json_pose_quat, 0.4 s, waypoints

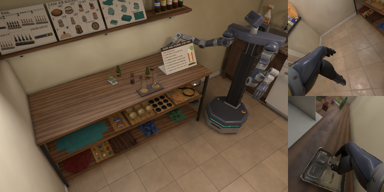R 307 -800 36, 4 -1 -100, 93 -38 5, 15, tips 15 26 124, 15 68 125, 7 44 68, -10 40 60, -21 40 54. L 380 311 63, 0 -4 -100, -100 4 -1, 96, tips 15 12 123, 21 -106 124, 4 -106 125, -13 -107 122, -28 -104 102. Base. Camera 2074 599 1328, -51 -55 -67, -71 70 -3
{"right": {"position": [0.307, -0.800, 0.036], "rotation": [0.018, 0.830, 0.558, 0.014], "gripper": 0.015, "thumb": [0.015, 0.026, 0.124], "index": [0.015, 0.068, 0.125], "middle": [0.007, 0.044, 0.068], "ring": [-0.010, 0.040, 0.060], "little": [-0.021, 0.040, 0.054]}, "left": {"position": [0.380, 0.311, 0.063], "rotation": [0.012, 0.693, -0.721, 0.016], "gripper": 0.096, "thumb": [0.015, 0.012, 0.123], "index": [0.021, -0.106, 0.124], "middle": [0.004, -0.106, 0.125], "ring": [-0.013, -0.107, 0.122], "little": [-0.028, -0.104, 0.102]}, "base": [0.000, 0.000, 0.000]}

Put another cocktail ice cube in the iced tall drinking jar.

{"right": {"position": [0.306, -0.797, 0.097], "gripper": 0.000, "thumb": [0.016, 0.036, 0.121], "index": [0.017, 0.058, 0.123], "middle": [0.007, 0.044, 0.063], "ring": [-0.010, 0.041, 0.057], "little": [-0.021, 0.041, 0.051]}}
